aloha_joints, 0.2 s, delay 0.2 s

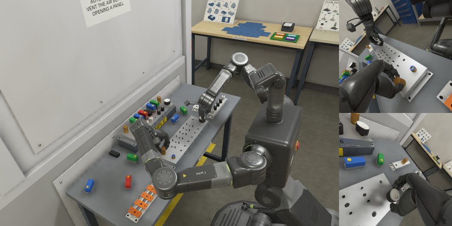R joints 122 27 -114 117 84 -101 146, 443 -161 65, 1 0 -100, 48 -88 1, 42, tips 9 19 123, 24 76 125, 6 76 125, -10 42 57, -22 41 52. L joints 91 42 -75 81 118 -85 -68, 507 167 67, 1 0 -100, 29 96 0, 15, tips 23 -32 124, 23 -64 126, 6 -60 124, -10 -43 56, -22 -42 51. Torso joints 212. Base. Camera -56 893 970, 46 -66 -60, -84 -53 -6
[1.586, 0.740, -1.311, 1.418, 2.060, -1.490, -1.186, 0.15, 0.023, -0.032, 0.124, 0.023, -0.064, 0.126, 0.006, -0.060, 0.124, -0.010, -0.043, 0.056, -0.022, -0.042, 0.051, 2.133, 0.479, -1.982, 2.049, 1.466, -1.768, 2.547, 0.44, 0.009, 0.019, 0.123, 0.024, 0.076, 0.125, 0.006, 0.076, 0.125, -0.010, 0.042, 0.057, -0.022, 0.041, 0.052, 0.212, 0.000, 0.000, 0.000]

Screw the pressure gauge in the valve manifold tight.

[1.602, 0.596, -1.313, 1.233, 2.087, -1.769, -1.550, 0.00, 0.013, -0.059, 0.112, 0.021, -0.048, 0.120, 0.005, -0.051, 0.120, -0.010, -0.043, 0.055, -0.021, -0.042, 0.051, 2.227, 0.586, -1.979, 2.095, 1.424, -1.720, 2.310, 0.39, 0.015, 0.022, 0.124, 0.024, 0.073, 0.126, 0.006, 0.074, 0.125, -0.010, 0.040, 0.066, -0.021, 0.039, 0.060, 0.212, 0.000, 0.000, 0.000]
